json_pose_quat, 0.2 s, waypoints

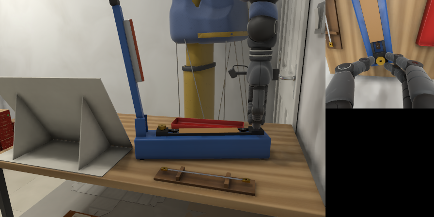R 498 -860 110, 0 0 -100, -29 96 0, 26, tips 0 -25 177, 15 24 178, -15 23 178. Base. Camera 693 -1597 356, -57 78 -27, 81 58 -4
{"arm": {"position": [0.498, -0.860, 0.110], "rotation": [0.001, 0.144, -0.990, 0.000], "gripper": 0.026, "thumb": [0.000, -0.025, 0.177], "index": [0.015, 0.024, 0.178], "middle": [-0.015, 0.023, 0.178]}, "base": [0.000, 0.000, 0.000]}

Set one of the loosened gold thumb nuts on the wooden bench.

{"arm": {"position": [0.497, -0.860, 0.110], "rotation": [0.002, -0.060, -0.998, -0.001], "thumb": [0.000, -0.024, 0.176]}}
